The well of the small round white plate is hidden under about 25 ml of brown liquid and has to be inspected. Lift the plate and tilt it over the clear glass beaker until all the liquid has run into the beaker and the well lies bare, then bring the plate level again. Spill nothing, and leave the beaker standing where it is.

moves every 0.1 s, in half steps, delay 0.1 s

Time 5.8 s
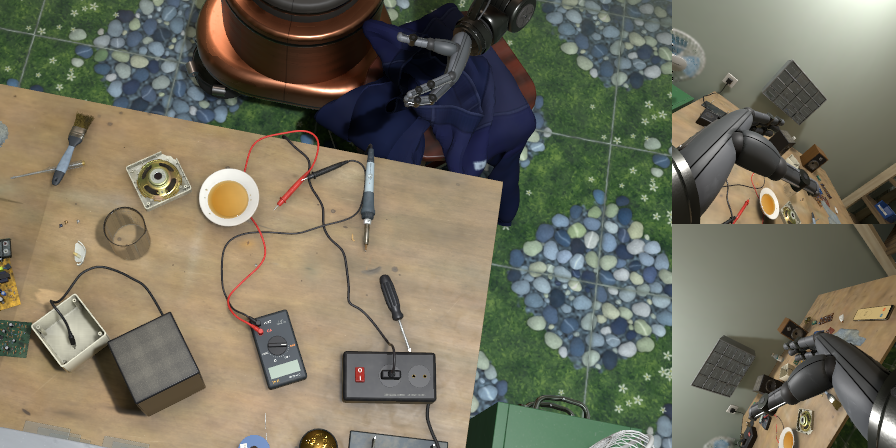C572 R401846484554486417422529444081t513490603i518589604m503590605r489590602e426786566 L552861428401489487487498599081t513510603i518411604m503411605r489410602e595805502

hold
R500504500 L500504500
R500516500e500516500 L500514500e500516500
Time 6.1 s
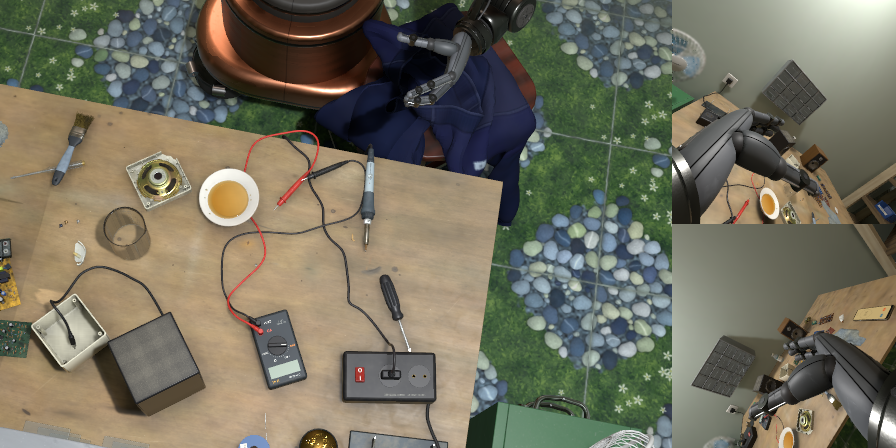C572 R401846484554486417422529444081t513490603i518589604m503590605r489590602e426786566 L552861428401489487487498599081t513510603i518411604m503411605r489410602e595805502

R500530500e503532501 L500530500e501532502
R500542500e500542500 L500542500e500542500
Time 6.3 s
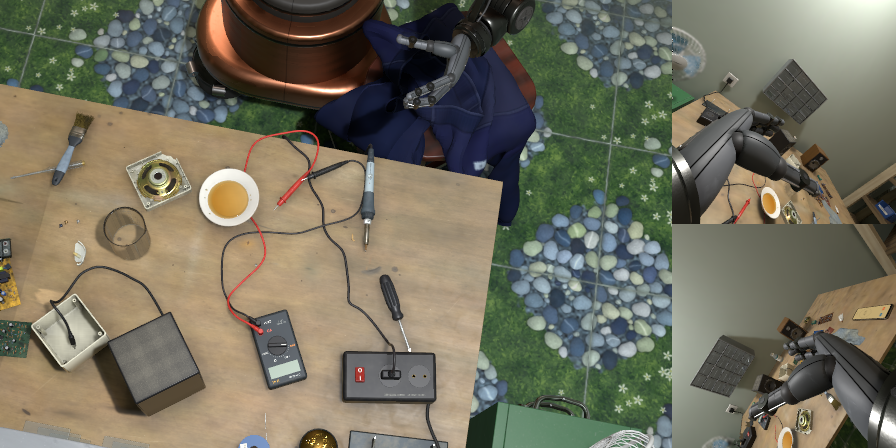C572 R401849484554486417422529444081t513490603i518589604m503590605r489590602e426788566 L552863428401489487487498599081t513510603i518411604m503411605r489410602e595807501

R501550502e492546497 L501550502e500548496
R501550502e492546497 L500550500e500548496
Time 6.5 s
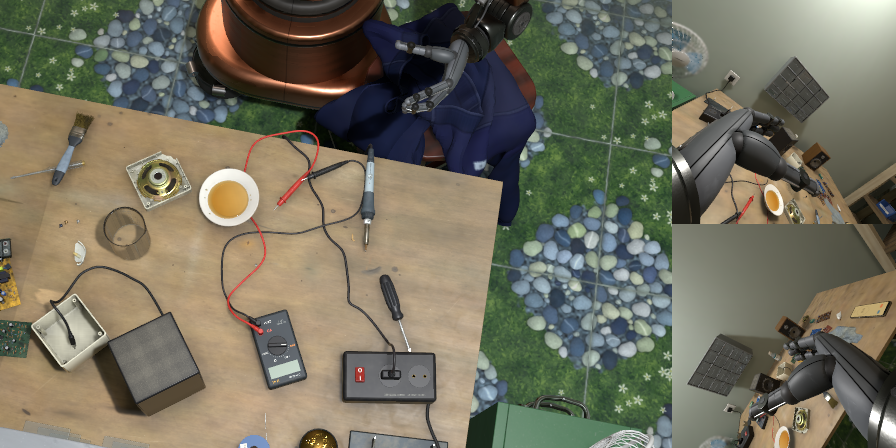C572 R401854484554486417422529444081t513490603i518589604m503590605r489590602e426792566 L552869428401489487487498599081t513510603i518411604m503411605r489410602e595811501

R500542500e497542499 L500542500e500542500
R500536500e503540501 L500536500e501538502
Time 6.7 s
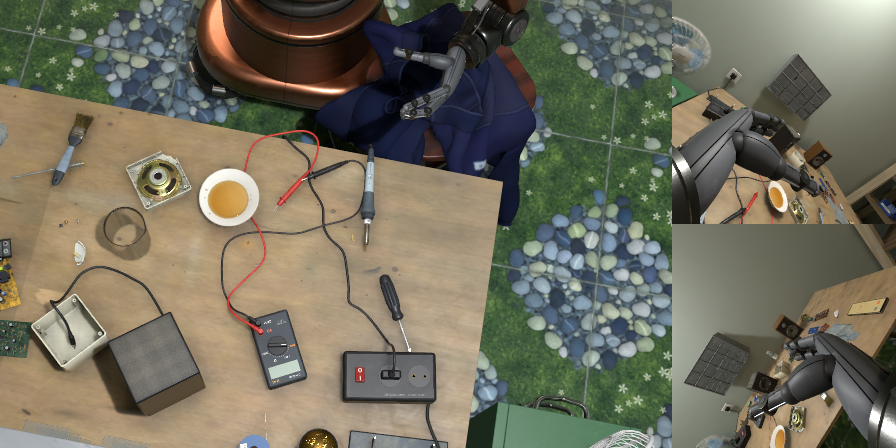C572 R401860484554486417422529444081t513490603i518589604m503590605r489590602e425797566 L552874428401489487487498599081t513510603i518411604m503411605r489410602e595817501

R500538500e503540501 L501538502e500540500
R500542500e500542500 L500542500e500542500
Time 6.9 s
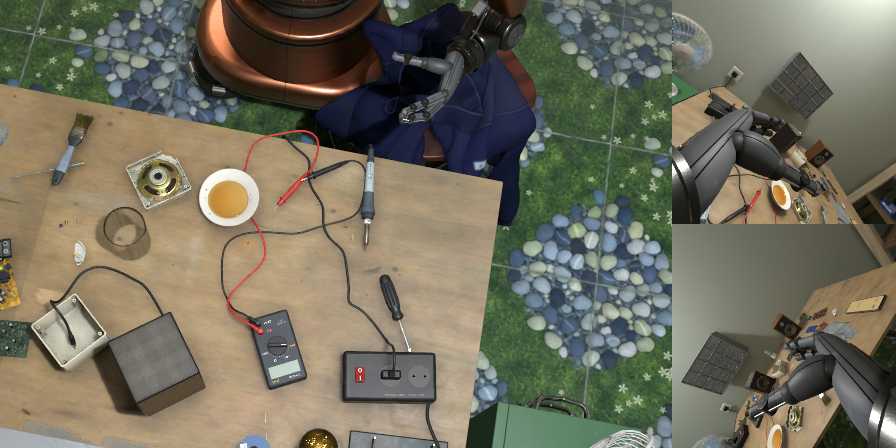C572 R401864484554486417422529444081t513490603i518589604m503590605r489590602e425802566 L552878428401489487487498599081t513510603i518411604m503411605r489410602e595821501

R500540500e500542500 L500540500e500542500
R500538500e503540501 L500538500e499538503
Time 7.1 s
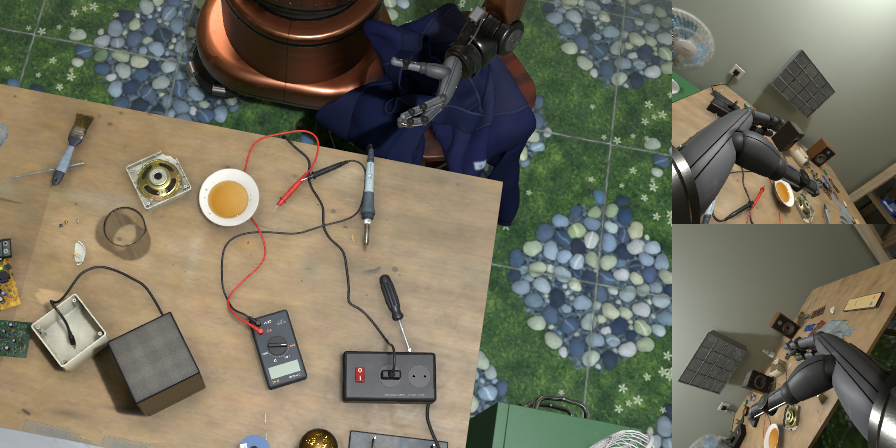C572 R401869484554486417422529444081t513490603i518589604m503590605r489590602e425806566 L552883428401489487487498599081t513510603i518411604m503411605r489410602e595826501

R501530502e508536503 L501530502e498534505
R501516502e508522503 L500516500e498520505
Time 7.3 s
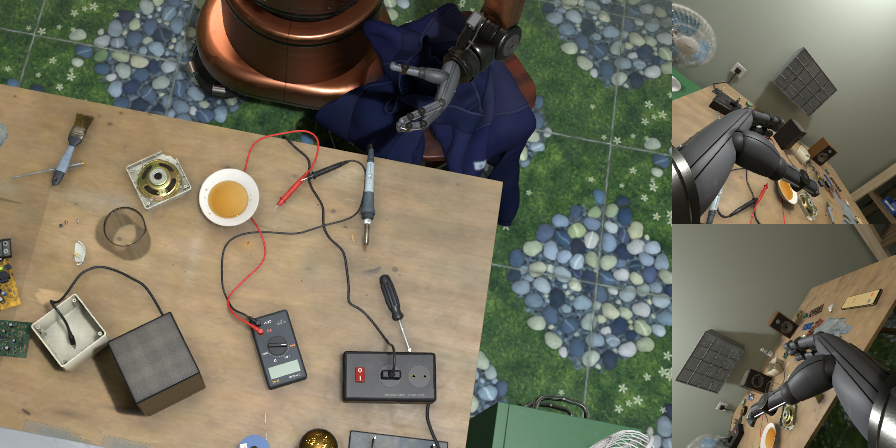C572 R401873484554486417422529444081t513490603i518589604m503590605r489590602e425811566 L552887428401489487487498599081t513510603i518411604m503411605r489410602e595830501

hold
R500498500
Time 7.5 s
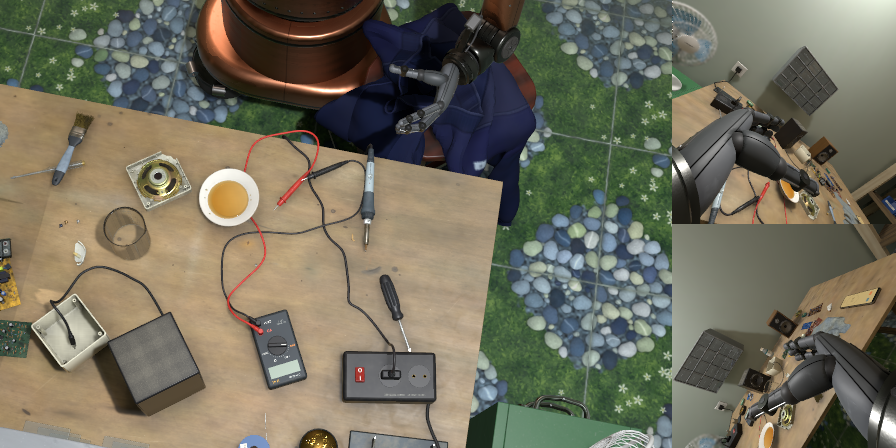C572 R401874484554486417422529444081t513490603i518589604m503590605r489590602e426814567 L552888428401489487487498599081t513510603i518411604m503411605r489410602e595833502

hold
hold
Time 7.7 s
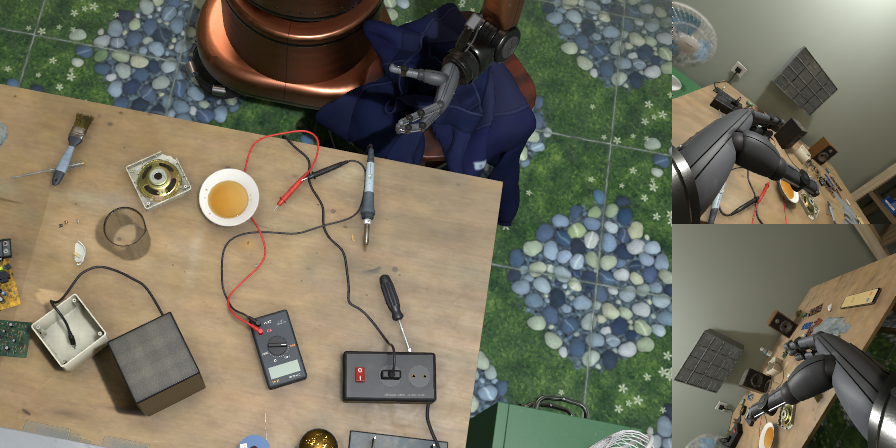C572 R401874484554486417422529444081t513490603i518589604m503590605r489590602e426814567 L552888428401489487487498599081t513510603i518411604m503411605r489410602e595832502

hold
Le513504506
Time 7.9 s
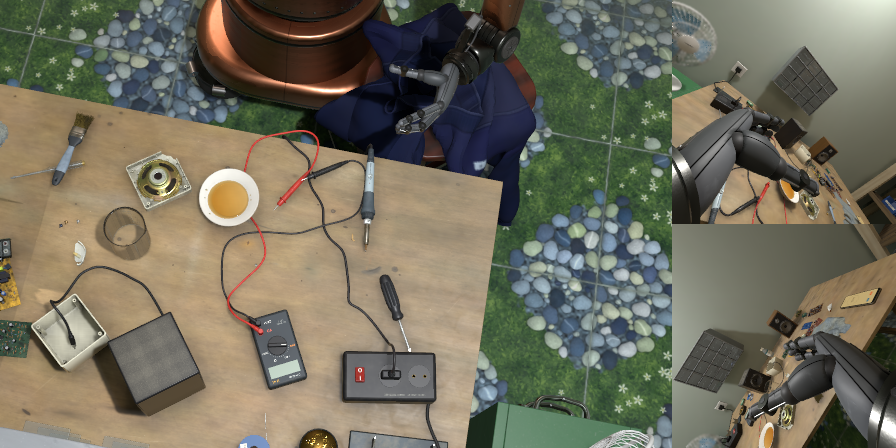C572 R401874484554486417422529444081t513490603i518589604m503590605r489590602e426814566 L552888428401489487487498599081t513510603i518411604m503411605r489410602e595833502

Le531512514
Le541518518
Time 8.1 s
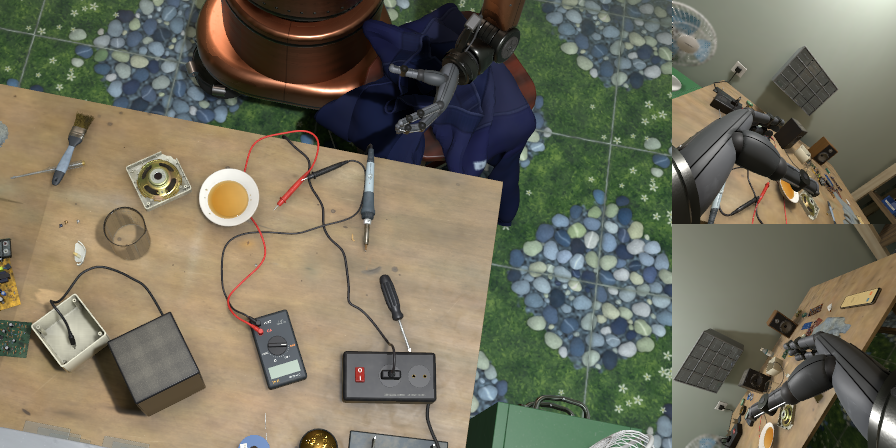C572 R401874484554486417422529444081t513490603i518589604m503590605r489590602e426814566 L552888428401489487487498599081t513510603i518411604m503411605r489410602e596833502

Le543520522
Le543522522
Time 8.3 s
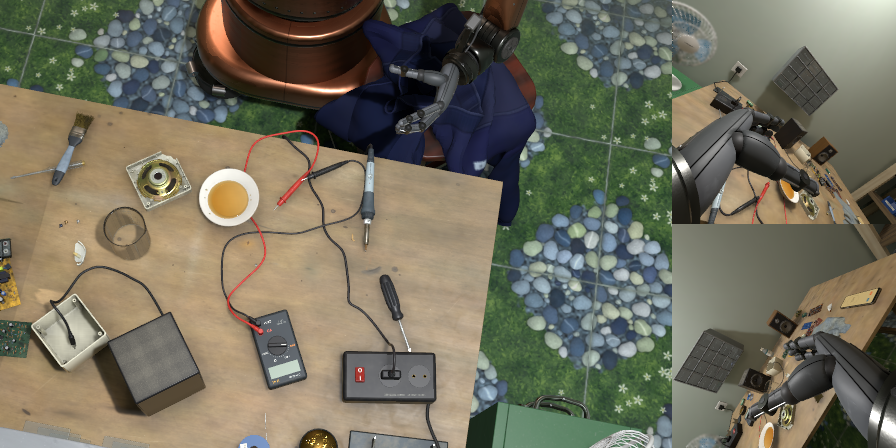C572 R401874484554486417422529444081t513490603i518589604m503590605r489590602e426814566 L552888428401489487487498599081t513510603i518411604m503411605r489410602e601835504

Le545526521
L501502502e545530521
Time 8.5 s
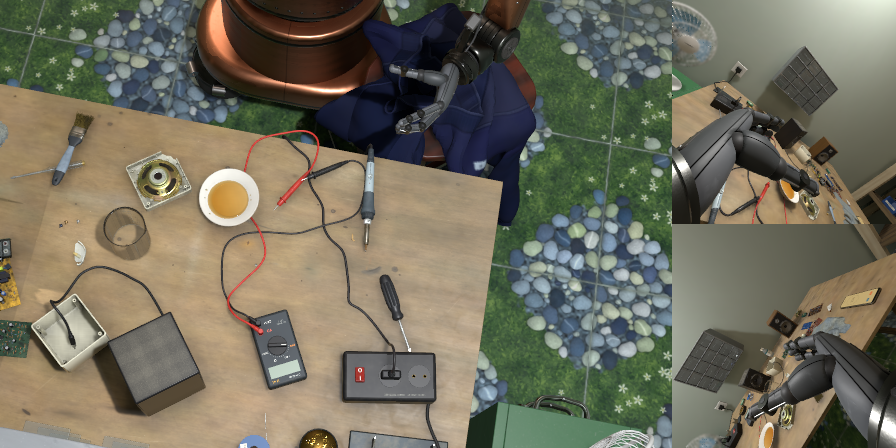C572 R401874484554486417422529444081t513490603i518589604m503590605r489590602e426814567 L552888428401489487487498599081t513510603i518411604m503411605r489410602e605837506

Le543534522
Le543538522
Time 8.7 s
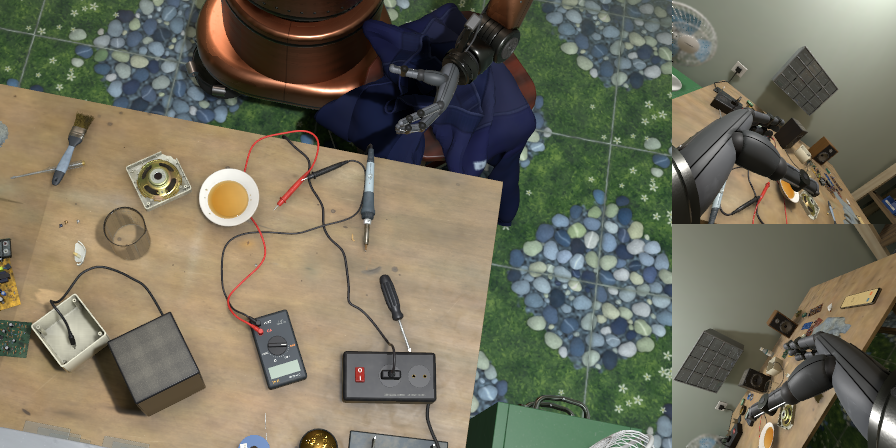C572 R401874484554486417422529444081t513490603i518589604m503590605r489590602e426814566 L552888429401489487487498599081t513510603i518411604m503411605r489410602e610840509

L500500500e544542524
Le542546524
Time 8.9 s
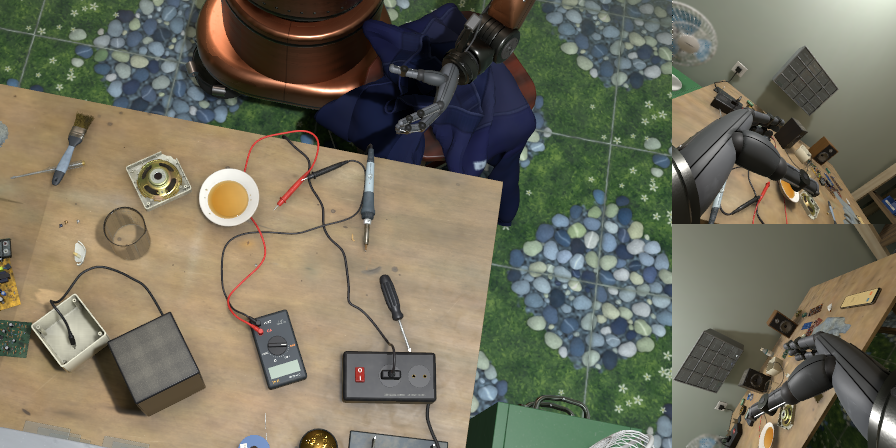C572 R401874484554486417422529444081t513490603i518589604m503590605r489590602e426814566 L552888429401489487487499599081t513510603i518411604m503411605r489410602e615845511

L500502500e539552523
Le539560523
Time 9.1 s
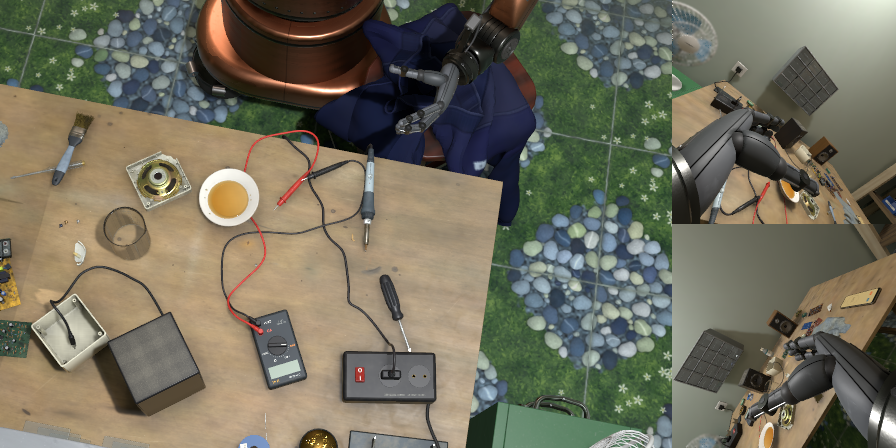C572 R401874484554486417422529444081t513490603i518589604m503590605r489590602e426814566 L552888429401489487487499599081t513510603i518411604m503411605r489410602e620850514

Le537564524
Le530562521
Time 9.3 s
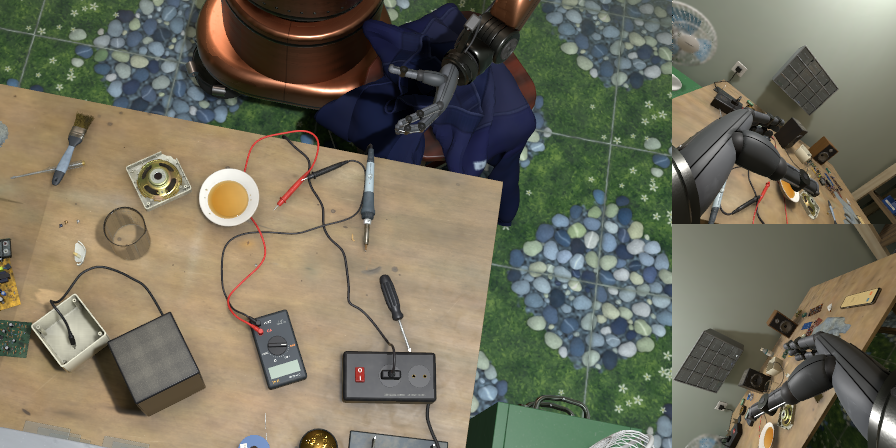C572 R401874484554486417422529444081t513490603i518589604m503590605r489590602e426814566 L552888428401489487487499599081t513510603i518411604m503411605r489410602e624856516

L500500500502500499500e525564520
Le523570521
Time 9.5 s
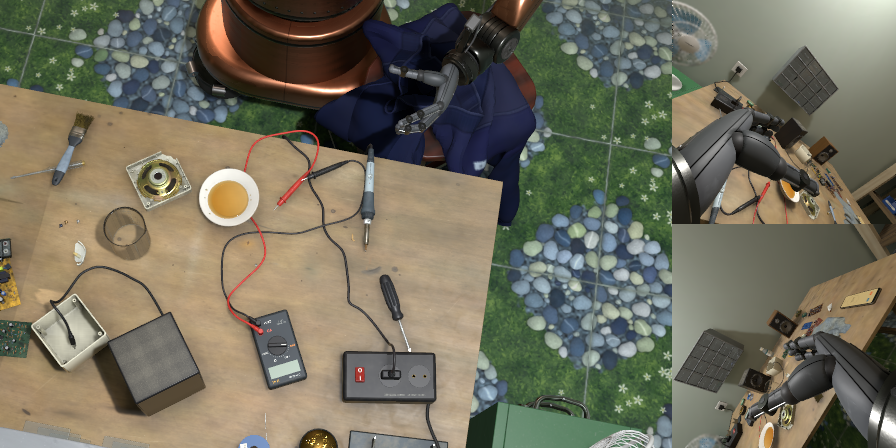C572 R401874484554486417422529444081t513490603i518589604m503590605r489590602e426814566 L552888428401489487487499599081t513510603i518411604m503411605r489410602e627863519

Le518570519
Le512562515
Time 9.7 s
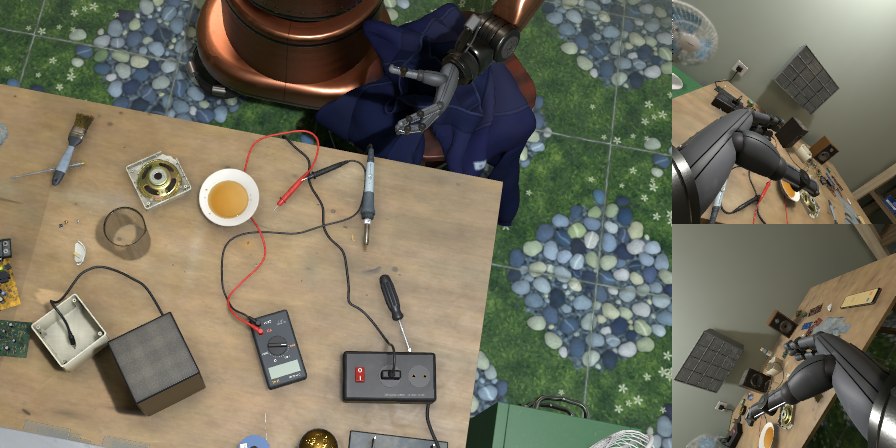C572 R401874484554486417422529444081t513490603i518589604m503590605r489590602e426813566 L552888429401490487487498599081t513510603i518411604m503411605r489410602e630871521

Re502502499 Le506552510
Re504504500 Le503544507
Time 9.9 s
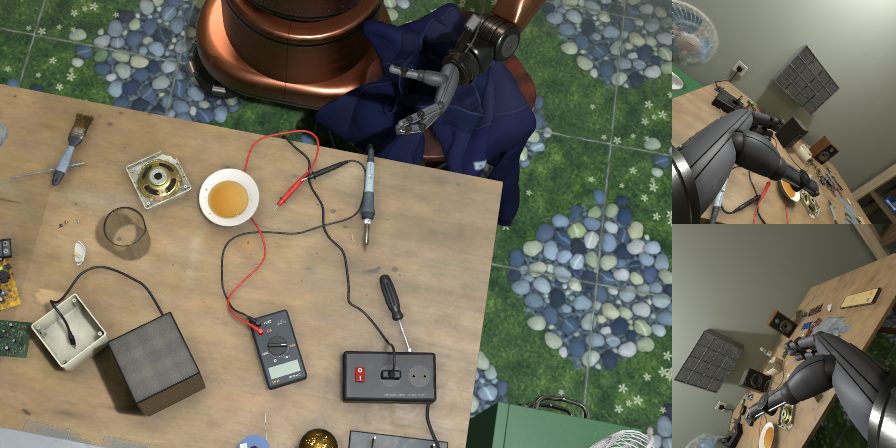C572 R401873484554486417422529444081t513490603i518589604m503590605r489590602e426813566 L552888429401490487487498599081t513510603i518411604m503411605r489410602e631878523

L500502500e500542504
Re500498500 Le500534504
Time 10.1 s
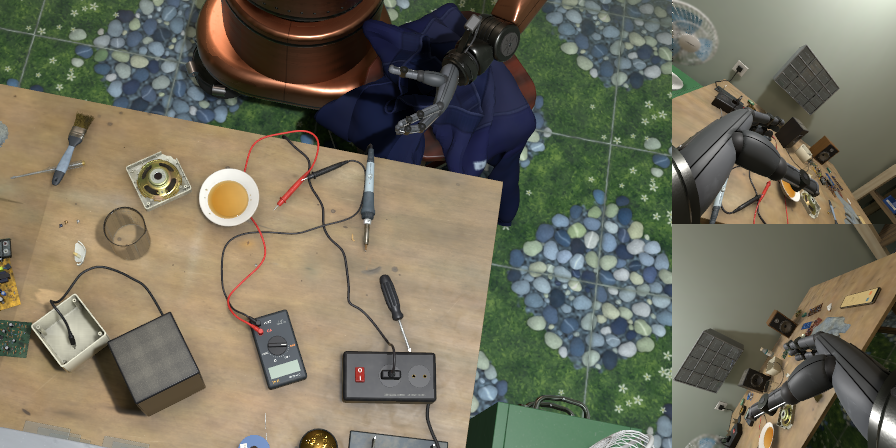C572 R401874484554486417422529444081t513490603i518589604m503590605r489590602e426813566 L552888429401490487487498599081t513510603i518411604m503411605r489410602e632885524

hold
L497500499t500493501i500508501m500508500r500508500e498528501
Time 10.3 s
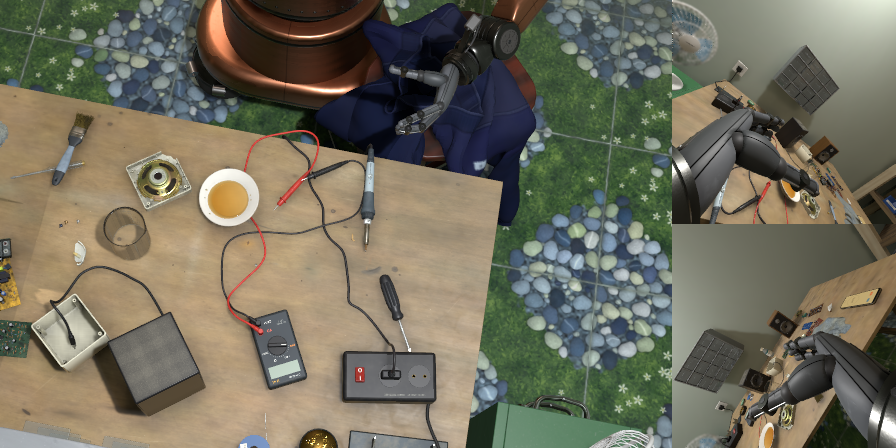C572 R401874484554486417422529444081t513490603i518589604m503590605r489590602e426813566 L552889428401490487487498599081t513510603i518411604m503411605r489410602e632886524

L489498500496498495500t500489501i500512501m500512500r500512500e497522499
L478500498493496488500t500487501i500513500m500512500r500512500e494514490
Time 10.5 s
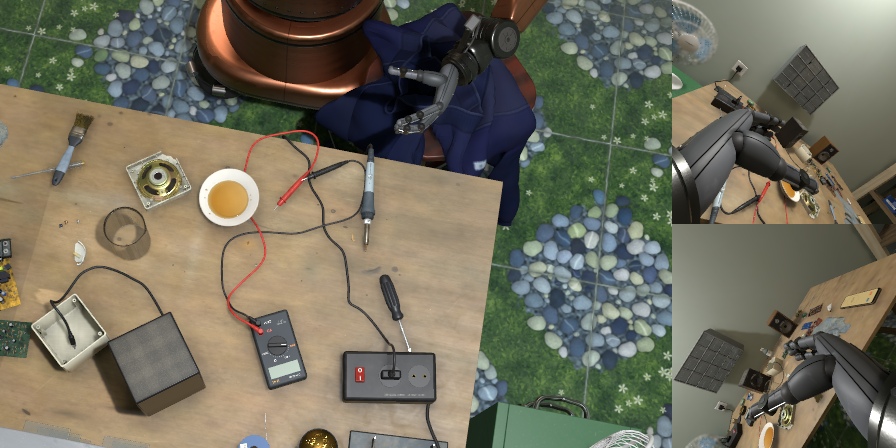C572 R401874484554486417422529444081t513490603i518589604m503590605r489590602e426814566 L551888428401490487487499599078t513506604i518417605m503415605r490415602e632889524

L463500499490496480500t500488500i500511500m500512500r500512500
L454502499488496475500t500489500i500512500m500512500r500512500
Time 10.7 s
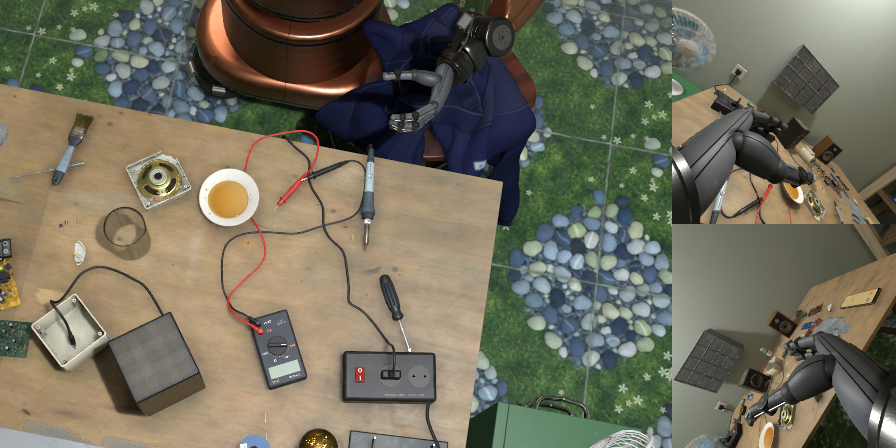C572 R401874484554486417422529444081t513490603i518589604m503590605r489590602e427814566 L548888428401496486486503599062t513498605i518425605m503423605r490423602e631891523

L447502497485496472500t500488500i500512500m500512500r500512500
L445500496483496468500t500489500i500511500m500512500r500512500
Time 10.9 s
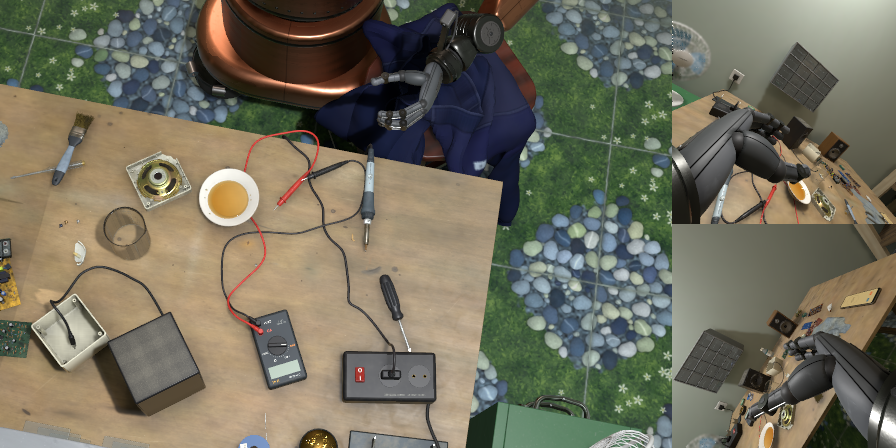C572 R401874484554486417422529444081t513490603i518589604m503590605r489590602e427814566 L543889428401505484485509598047t513491605i518432605m503431605r490431602e630891521

L444502499485494467500t500491500i500505500m500505500r500505500
L444502500485494467500t500497500i500503500m500505500r500505500
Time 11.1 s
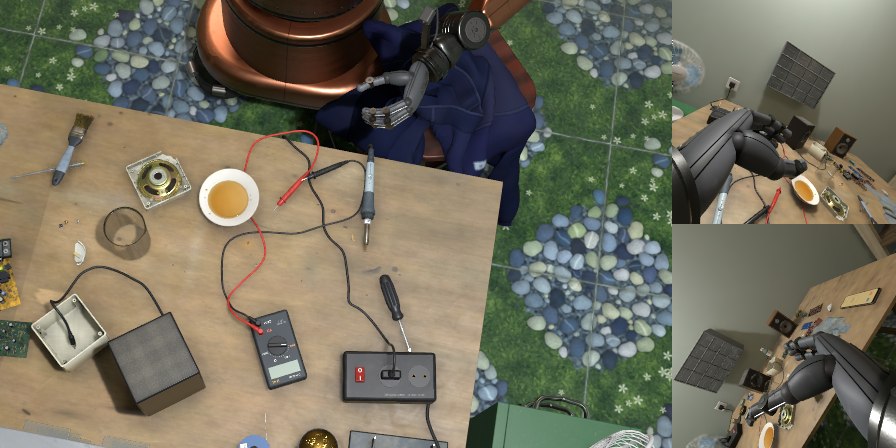C572 R401874484554486417422529444081t513490603i518589604m503590605r489590602e427814566 L537890427403516482485517597033t513484605i518439605m503438605r490438602e628891517

L444502499484496470500t500497500
L444504499484496470500t500495499i500505499m500503499r500502500e476492460
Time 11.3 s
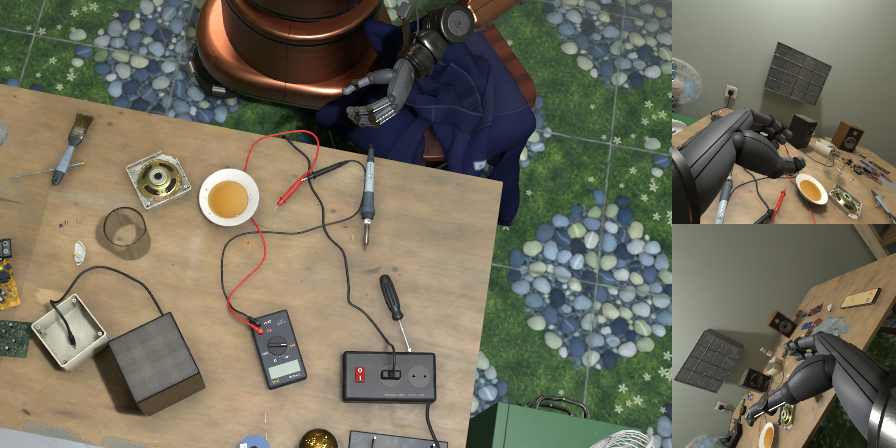C572 R401874484554486417422529444081t513490603i518589604m503590605r489590602e427814566 L531890427406526479485525596030t513482605i518440605m503440605r490440602e626890514

L444504499486494469500t500499500i500501500m500501500e470490456
L444506500486494469500t500499500e467482455
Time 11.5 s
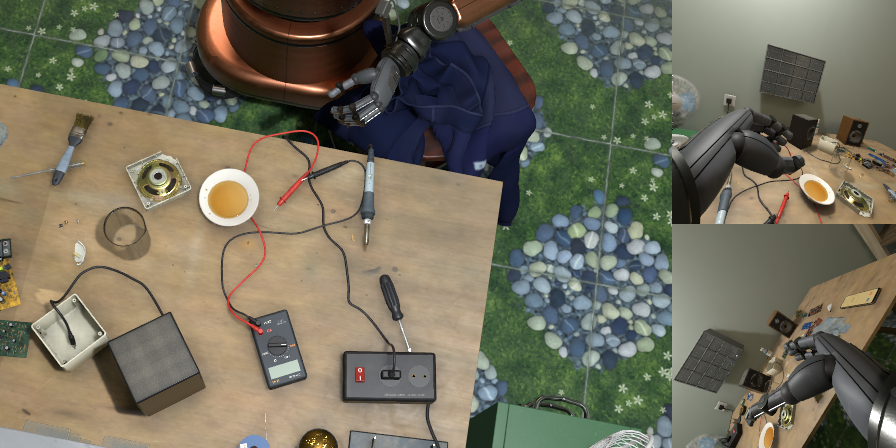C572 R401874484554486417422529444081t513490603i518589604m503590605r489590602e426814566 L524891427410536475487532594025t513479604i518443605m503442605r490441602e624889509

L444506500483494468500t500501500e465476454
L444508499483494468500e465474456
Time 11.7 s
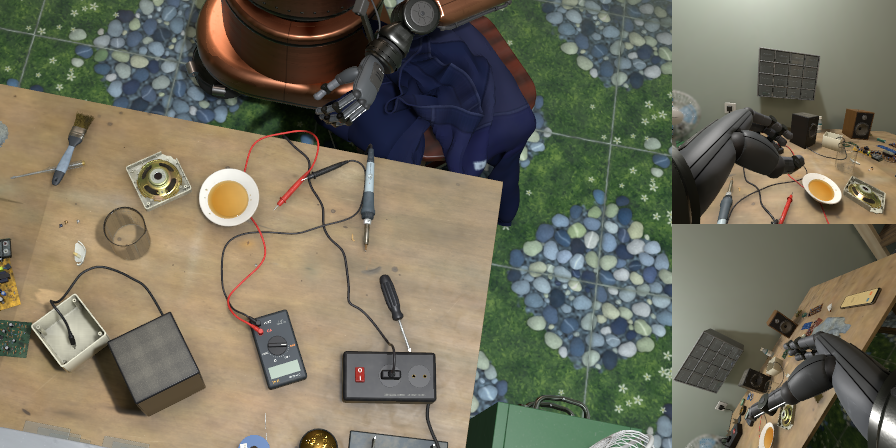C572 R401874484554486417422529444081t513490603i518589604m503590605r489590602e426813566 L518892426415545471489539592026t513480605i518442605m503441605r490441602e620887504

Re500500500 L444510499484496470500e458474452
L444512499486496469500e454474454
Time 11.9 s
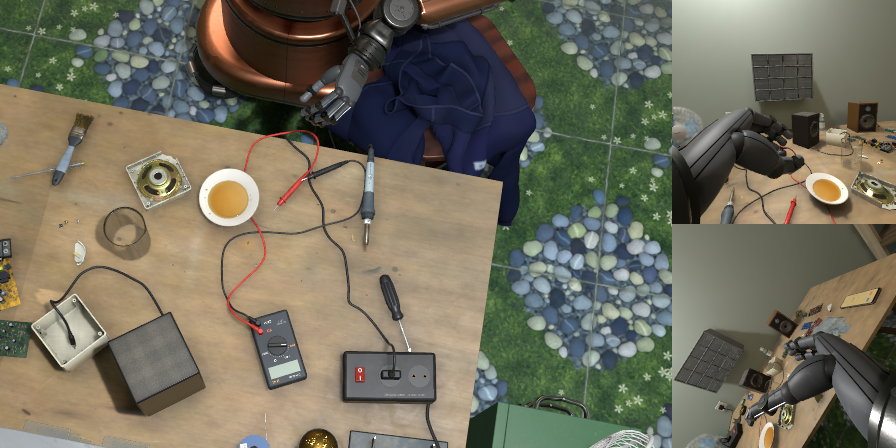C572 R401874484554486417422529444081t513490603i518589604m503590605r489590602e426813566 L511894426423554465493547588026t513480604i518442605m503441605r490441602e614883497

L446516500486494469500
L446516500483494468500
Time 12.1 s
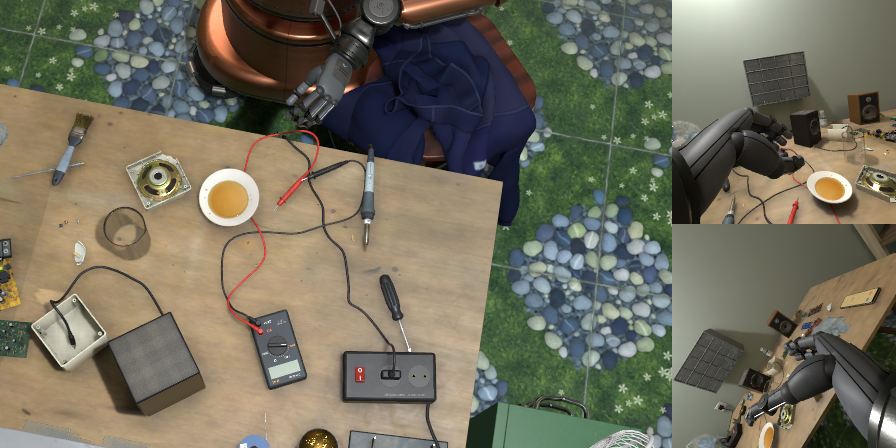C572 R401874484554486417422529444081t513490603i518589604m503590605r489590602e426814566 L506896426429559462496551586026t513480604i518442605m503441605r490441602e611882494

L447522497483494468500
L449524496484494470500
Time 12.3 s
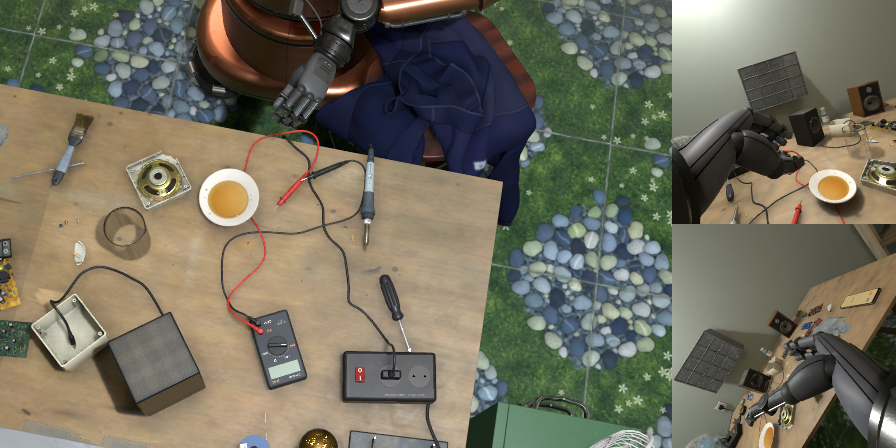C572 R401874484554486417422529444081t513490603i518589604m503590605r489590602e426813566 L501898425438565456501557582026t513480604i518442605m503441605r490441602e605879489

L454528497486494469500
L458534497485494467500e440498468
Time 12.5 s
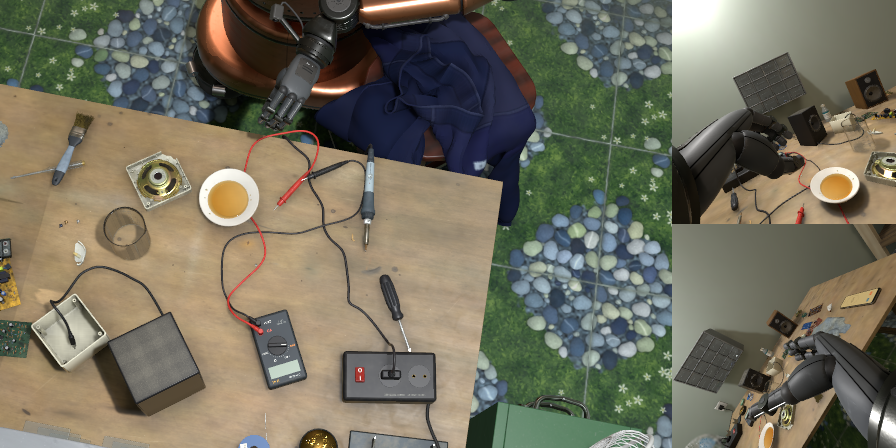C572 R401874484554486417422529444081t513490603i518589604m503590605r489590602e426813566 L496901425446569451506561579026t513480604i518442605m503441605r490441602e598877485

L462538496483496468500e444504473
L468542495484496470500
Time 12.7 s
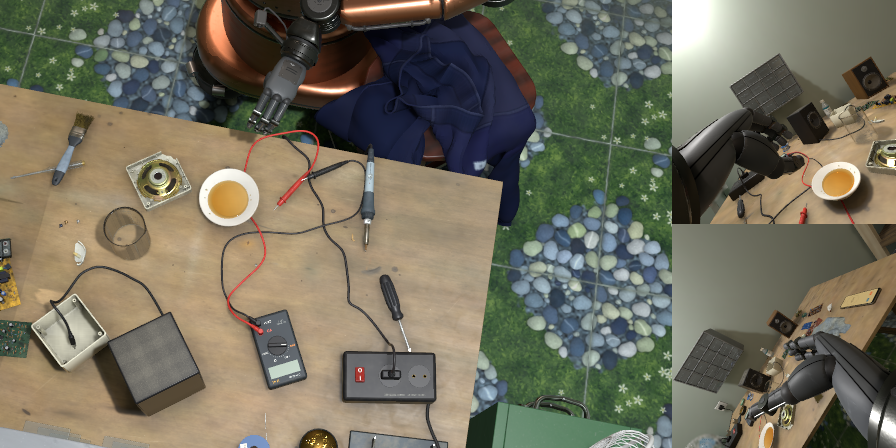C572 R401874484554486417422529444081t513490603i518589604m503590605r489590602e426813566 L491907424459572445514565574026t513480604i518442605m503441605r490441602e589876480

L476544494487494473500
L483540496489494477500
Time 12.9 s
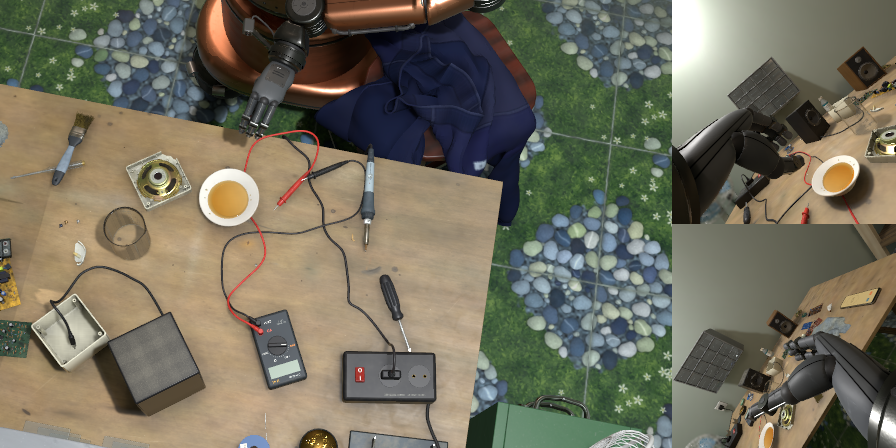C572 R401874484554486417422529444081t513490603i518589604m503590605r489590602e426813566 L488910423465573441519567572026t513480604i518442605m503441605r490441602e586877478

L490530497491498482500
L495520498495498487500
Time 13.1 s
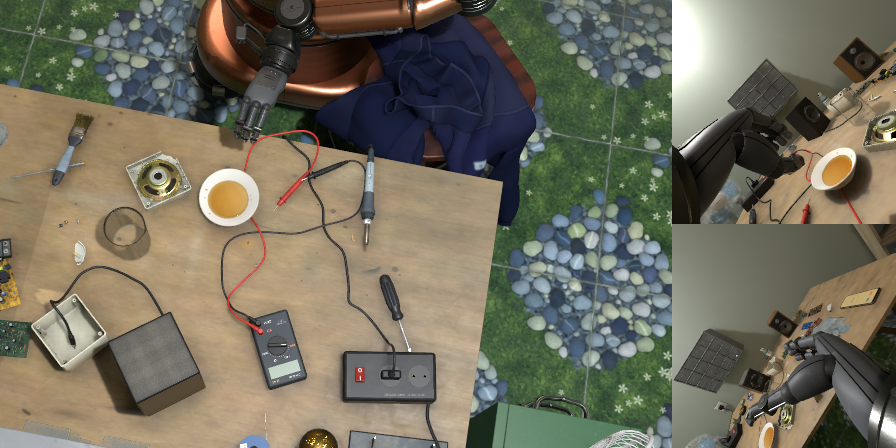C572 R401874484554486417422529444081t513490603i518589604m503590605r489590602e426813566 L487915422473573438523568570026t513480604i518442605m503441605r490441602e581877477

hold
L500502500499500498500
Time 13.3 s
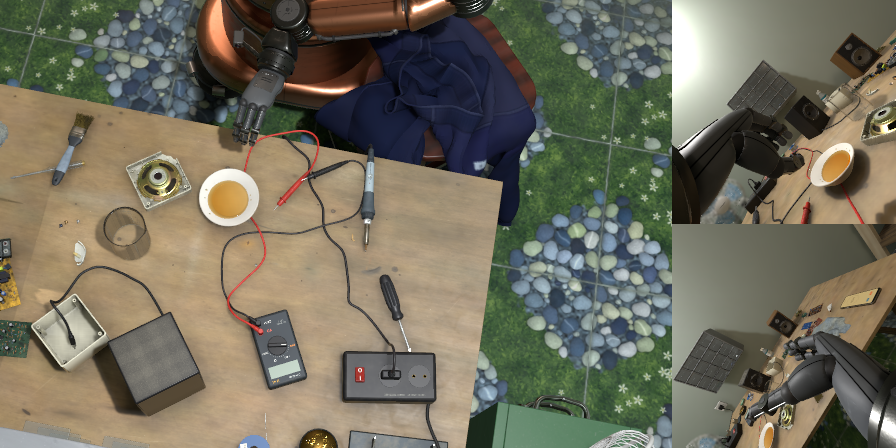C572 R401874484554486417422529444081t513490603i518589604m503590605r489590602e426813566 L487917422476573436526568569026t513480604i518442605m503441605r490441602e579877476

hold
hold
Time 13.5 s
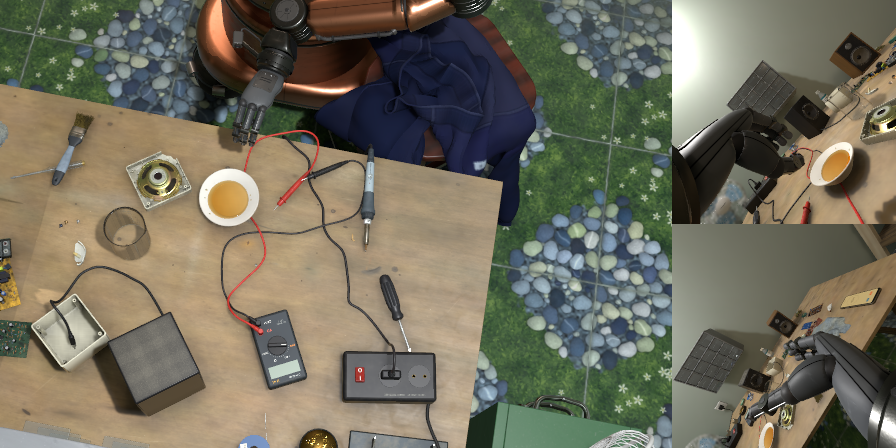C572 R401874484554486417422529444081t513490603i518589604m503590605r489590602e426813566 L487917422476573436526568568026t513480604i518442605m503441605r490441602e578877476

L499514496499500498500
L495534493500500494500e488522496
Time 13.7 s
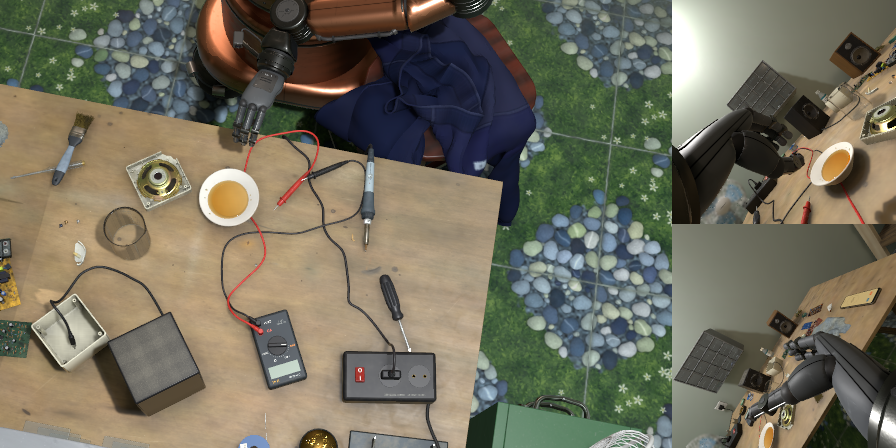C572 R401874484554486417422529444081t513490603i518589604m503590605r489590602e426813566 L487917422476573436526568568026t513480604i518442605m503441605r490441602e578877476

L492552486501500491500e479534495
L489564478502500488500e472534494
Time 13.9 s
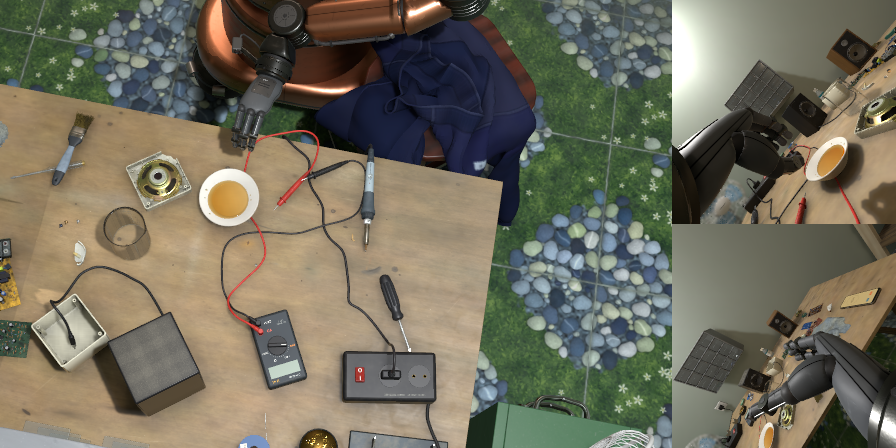C572 R401874484554486417422529444081t513490603i518589604m503590605r489590602e426814566 L486922421478574436528567568026t513480604i518442605m503441605r490441602e577880476

L490564474500500489500e474528495
L492554473499500492500e475530497
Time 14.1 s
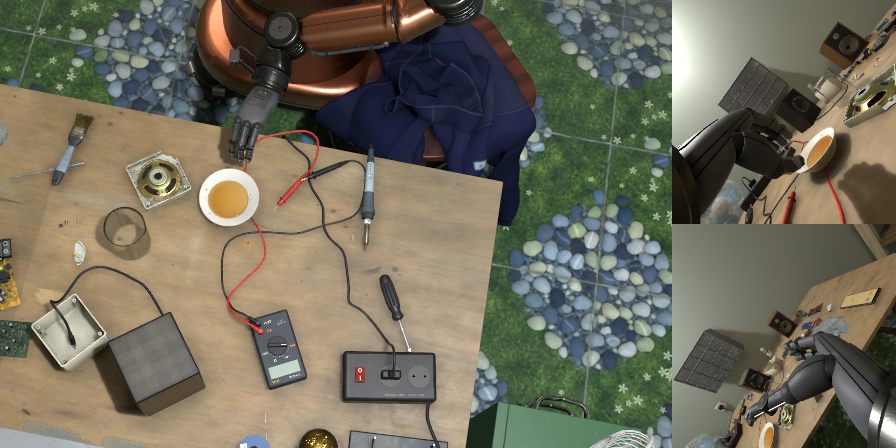C572 R401874484554486417422529444081t513490603i518589604m503590605r489590602e427814566 L485931417482575436532566569026t513480604i518442605m503441605r490441602e573885475

L492544475500500496500
L493534477
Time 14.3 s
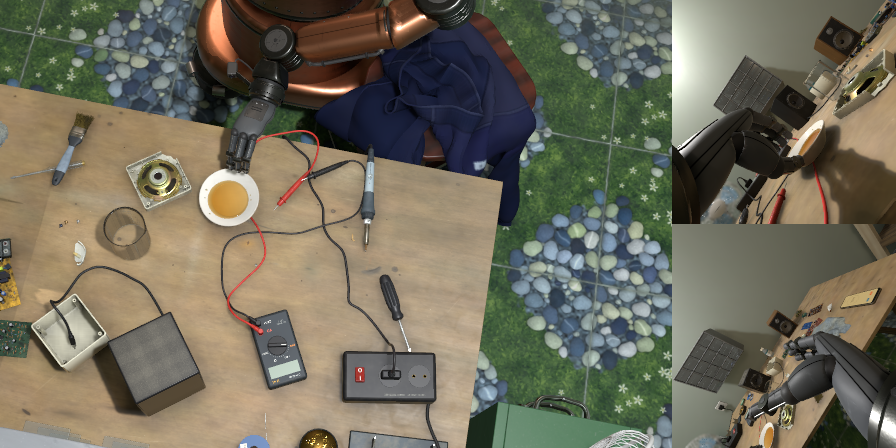C572 R401874484554486417422529444081t513490603i518589604m503590605r489590602e426813566 L484936414484576436533565569026t513480604i518442605m503441605r490441602e570888474

L495526481
L498518484
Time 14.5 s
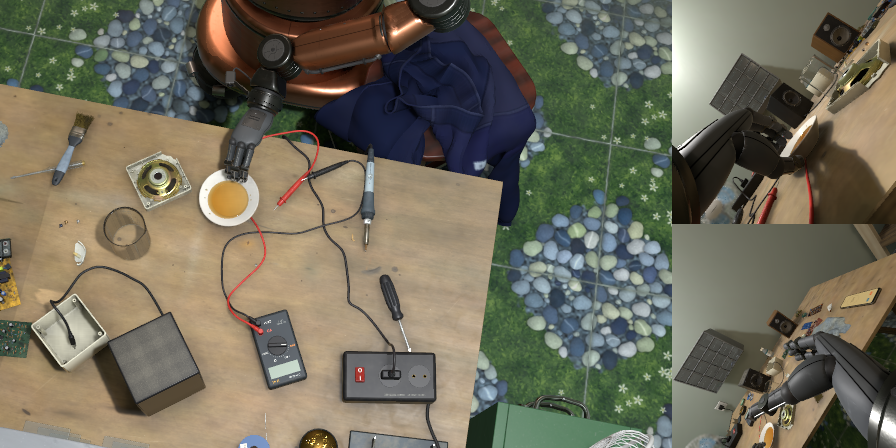C572 R401874484554486417422529444081t513490603i518589604m503590605r489590602e426813566 L484939413484576437533565569026t513480604i518442605m503441605r490441602e569889474

L499510492
hold
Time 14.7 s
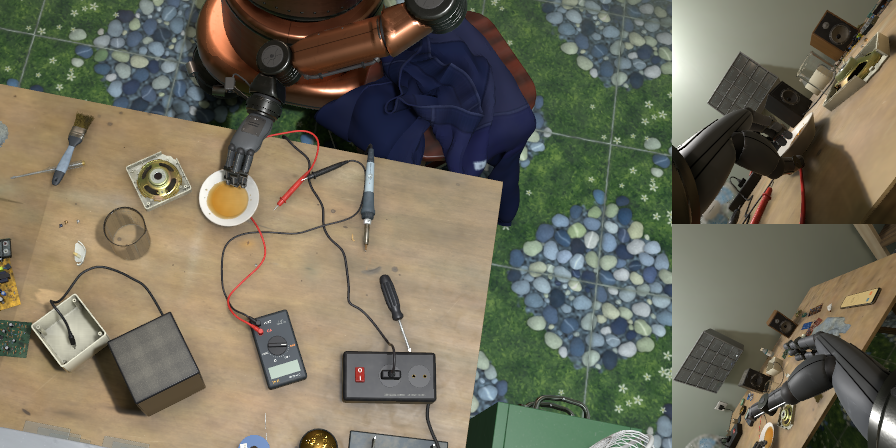C572 R401874484554486417422529444081t513490603i518589604m503590605r489590602e426813566 L483941411484576437533565569026t513480604i518442605m503441605r490441602e568891474

hold
hold
